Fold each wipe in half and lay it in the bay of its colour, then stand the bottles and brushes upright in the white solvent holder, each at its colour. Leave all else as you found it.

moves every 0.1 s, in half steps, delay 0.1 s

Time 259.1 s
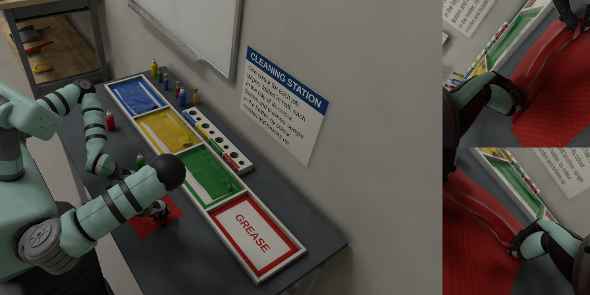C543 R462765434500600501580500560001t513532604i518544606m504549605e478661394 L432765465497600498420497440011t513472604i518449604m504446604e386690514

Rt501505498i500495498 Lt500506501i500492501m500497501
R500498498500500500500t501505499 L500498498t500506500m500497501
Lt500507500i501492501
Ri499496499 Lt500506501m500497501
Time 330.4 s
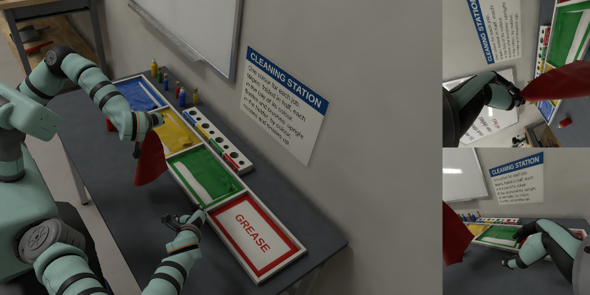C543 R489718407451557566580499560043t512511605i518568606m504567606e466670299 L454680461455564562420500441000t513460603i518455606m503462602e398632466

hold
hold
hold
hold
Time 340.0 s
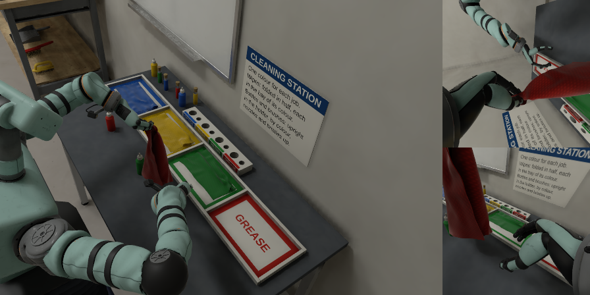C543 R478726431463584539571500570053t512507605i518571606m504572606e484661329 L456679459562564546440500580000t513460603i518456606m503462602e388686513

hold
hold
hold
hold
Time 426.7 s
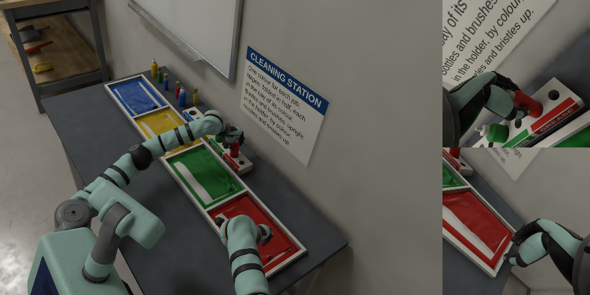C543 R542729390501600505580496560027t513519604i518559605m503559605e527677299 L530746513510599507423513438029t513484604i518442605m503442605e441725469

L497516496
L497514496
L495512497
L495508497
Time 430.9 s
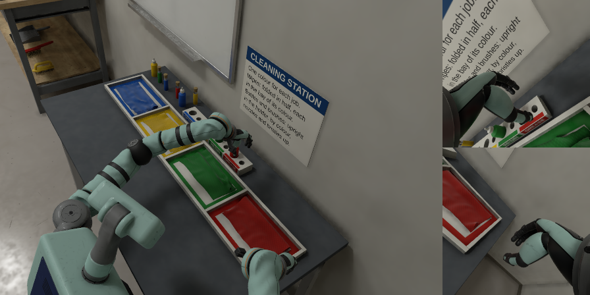C543 R557727367505600504580494559027t513519604i518559605m503559605e531695277 L534728490510599508425513436053t513493605i518428605m503428605e442717467

L495498503500500500500 B501519500
B501527500
B502535500
B503542500
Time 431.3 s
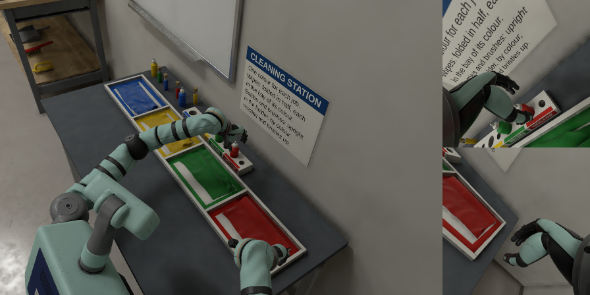C543 R551728375505600504580494559027t513519604i518559605m503559605e527694284 L528728498510599509425513436053t513493605i518428605m503428605e438717473

B503547500
B503553500
R496496499 B503558500
B504562500
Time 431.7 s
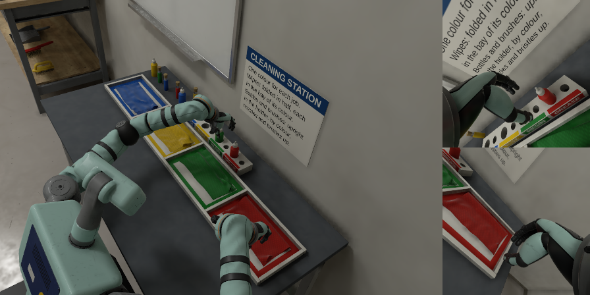C543 R539728394505600504580494559027t513519604i518559605m503559605e515694301 L516728517510599509425513436053t513493605i518428605m503428605e426717491

B504566500
B504568500
B504569500
B504569500
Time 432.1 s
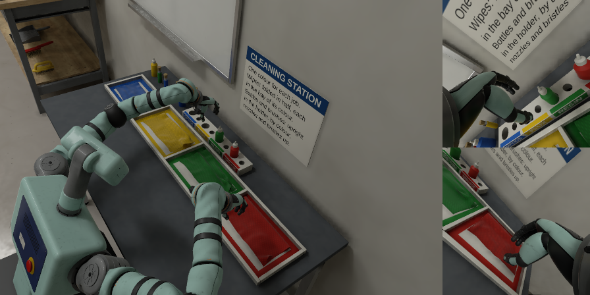C543 R522727419505600504580494559027t513519604i518559605m503559605e499695325 L500728541510599509425513436053t513493605i518428605m503428605e411717515

B504569499
B504567500
B504565500
B504561500
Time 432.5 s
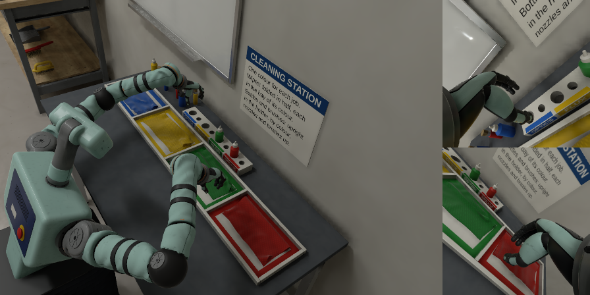C543 R505727444505600504580494559027t513519604i518559605m503559605e482695350 L483728567510599508425513436053t513493605i518428605m503428605e394717540

B503557500
B503552500
B503546500
B502540500
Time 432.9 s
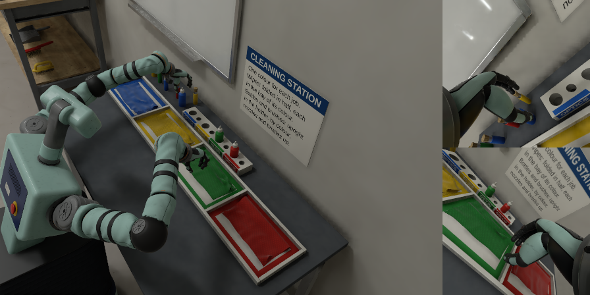C543 R492727464505600504580494559027t513519604i518559605m503559605e468695371 L469728587510599508425513436053t513493605i518428605m503428605e380717562

B502533500
B502525500
B501518500
B500510500
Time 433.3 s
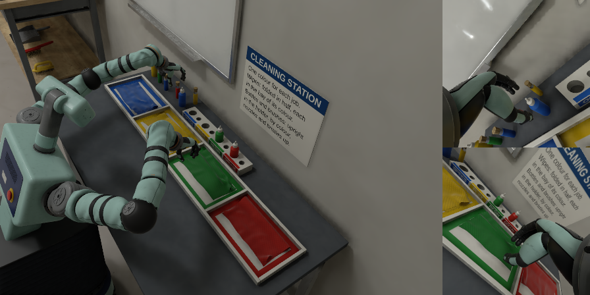C543 R484727476505600504580494559027t513519604i518559605m503559605e460695384 L462729599510599508425513436053t513493605i518428605m503428605e371717574

hold
hold
hold
hold
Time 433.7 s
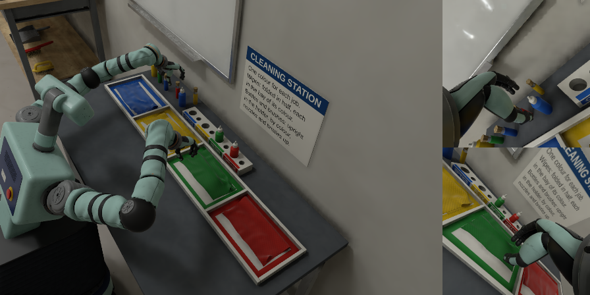C543 R484727476505600504580494559027t513519604i518559605m503559605e458695386 L461728599510599509425513436053t513493605i518428605m503428605e370717576

hold
hold
hold
L507504507
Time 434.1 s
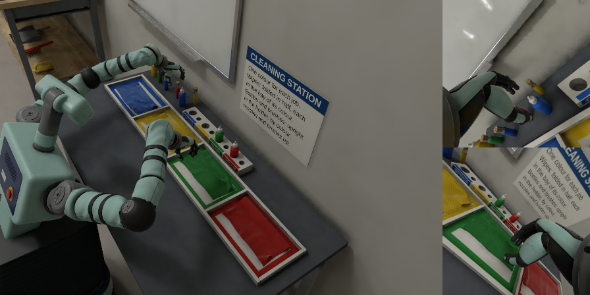C543 R484727477505600504580494559027t513519604i518559605m503559605e458695386 L461728600510599509425513436053t513493605i518428605m503428605e370717576

L518516517500498500500
L523530522
L522540520500498500500
L515548511
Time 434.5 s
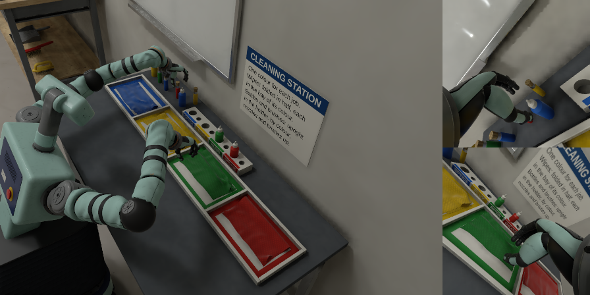C543 R484728476505600504580494559027t513519604i518559605m503559605e458695386 L466734603510599508425513435053t513493605i518428605m503428605e373718574

L505554505
L498556500
L498554498
L498544498
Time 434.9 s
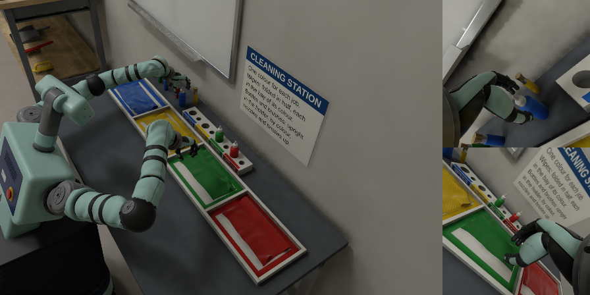C543 R484727476505600504580494559027t513519604i518559605m503559605e458695386 L467746605510599509425513435053t513493605i518428605m503428605e374724574

L496530499
L496512499
hold
hold
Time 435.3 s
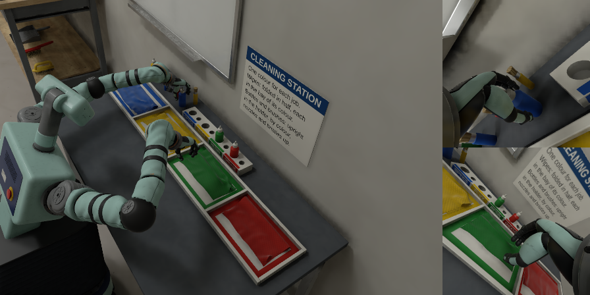C543 R484727476505600504580494559027t513519604i518559605m503559605e458695386 L467752605510599509425513435053t513493605i518428605m503428605e373728575

hold
hold
L496498501
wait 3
L498496498t500495500i499505500m500505500
hold
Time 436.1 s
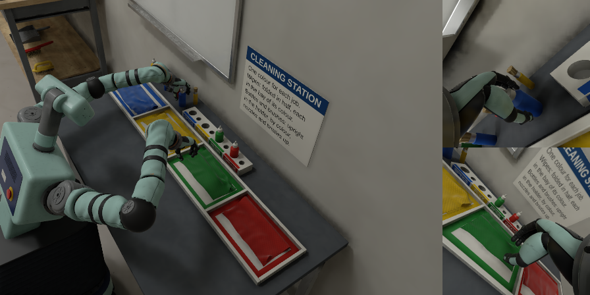C543 R484727476505600504580494559027t513519604i518559605m503559605e458695386 L467752605510599508425513435052t513493605i518428605m503429605e373728575

Lt500495500i500505500m500505500
Lt500496500i500505500m500505500
Lt500496500i500505500m500505500
Lt500496500i500505500m500505500
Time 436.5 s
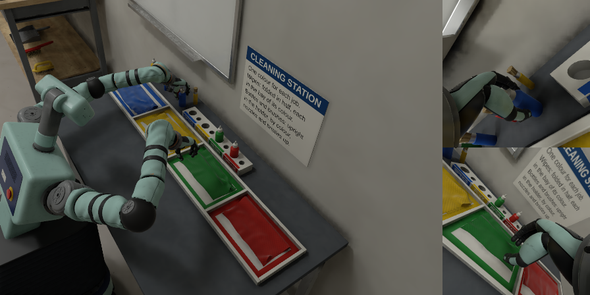C543 R484727476505600504580494559027t513519604i518559605m503559605e458695386 L467752605510599508425513435040t513487605i518435605m503435605e373728575

Lt500496500i500505500m500505500
Lt500496500i500505500m500505500
Lt500495500i500506500m500505500
Lt500496499i500502499m500501499
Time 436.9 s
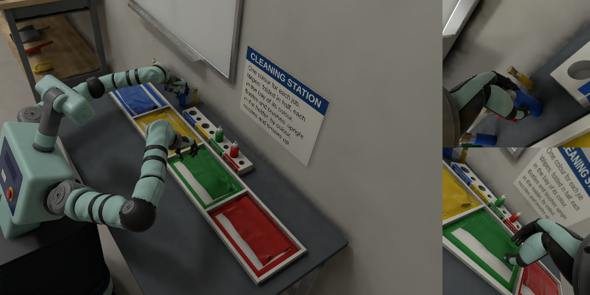C543 R484727476505600504580494559027t513519604i518559605m503559605e458695386 L467752605510599509425513435032t513485605i518440606m503441605e373728575

Lt500489498i500505499m500502499
Lt501483496i500509497m500504498
Lt501483496i499510497
Lt501483496i499512497m500507498
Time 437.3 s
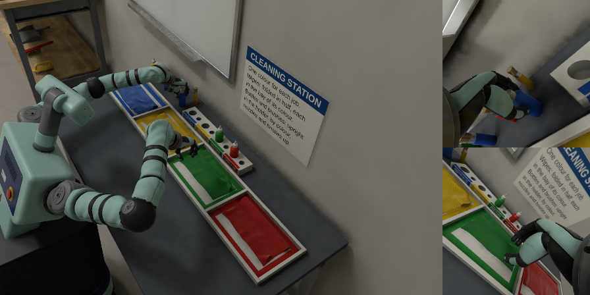C543 R484727477505600504580494559027t513519604i518559605m503559605e458695386 L467753605510599508425513435029t513483604i518441605m503441605e373728575

hold
hold
L495478497
L493460495
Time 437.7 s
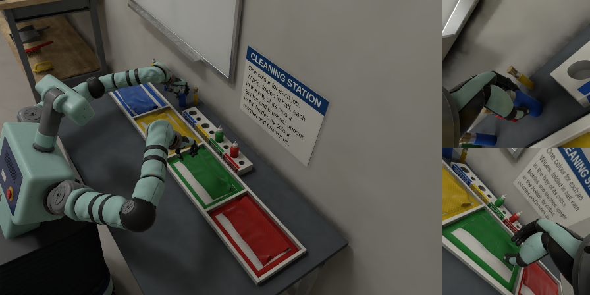C543 R484727477505600504580494559027t513519604i518559605m503559605e458695386 L467752605510599508425513435029t513483604i517441605m503441605e373728575

L495448485500502500500
L501444473500506500500
L515452460498512502500
L526468448498516502500
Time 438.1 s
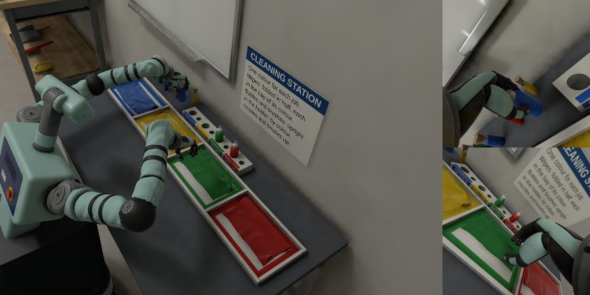C543 R484727476505600504580494559027t513519604i518559605m503559605e458695386 L468741601510599508423513437029t513483604i517441605m503441605e374724574

L534484444498518502500
L538494444496518503500
L540500445498518502500
L538502446498518502500
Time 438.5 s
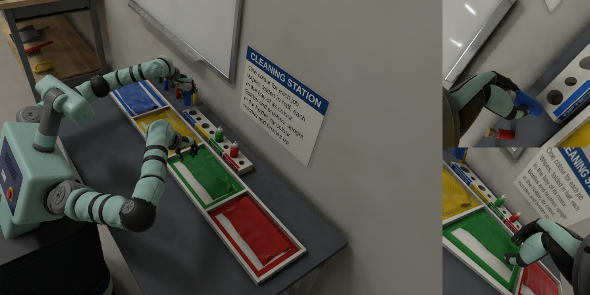C543 R484728476505600504580494559027t513519604i518559605m503559605e458695386 L476739589508600505415509448029t513483604i517441605m503441605e381721568

L526504458498512500500
L515504473500508500500
L506500487
L499498494
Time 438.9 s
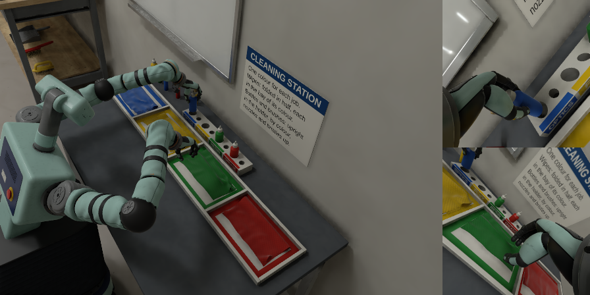C543 R484728476505600504580494559027t513519604i518559605m503559605e458695386 L483741581507600504411508456029t513483604i517441605m503441605e387721562

hold
hold
hold
L494496499
L494498499
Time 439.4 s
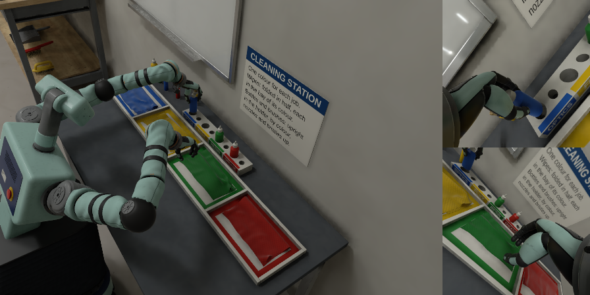C543 R484727476505600504580494559027t513519604i518559605m503559605e458695386 L483741581507600504411508456029t513483604i517441605m503441605e388721561

L493502497502500498500e497500505
L493506497
L493506497
L494508499
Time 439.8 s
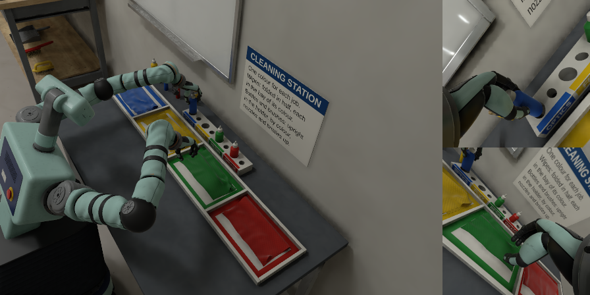C543 R484727476505600504580494559027t513519604i518559605m503559605e458695386 L482742580508600504411509456029t513483604i517441605m503441605e386721563

L494508499
L496510499
L496514499
L496516499
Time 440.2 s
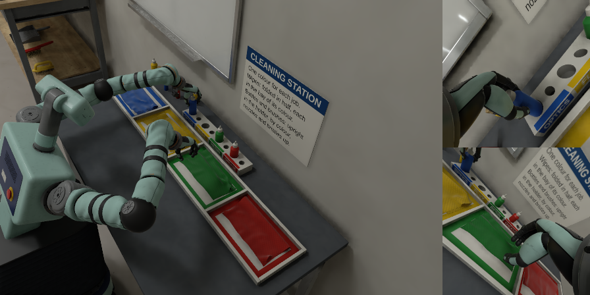C543 R484727476505600504580494559027t513519604i518559605m503559605e458695386 L482745580508600505411509456029t513483604i517441605m503441605e386723564

L496516499
L496516499
L496514499
L496510499
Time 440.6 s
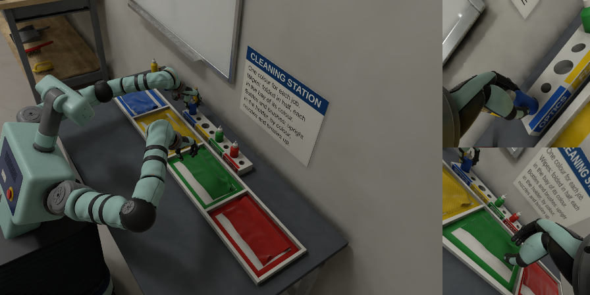C543 R484727476505600504580494559027t513519604i518559605m503559605e458695386 L482750580508600504411509456029t513483604i517441605m503441605e385725565

L496506499
L496502499
hold
hold
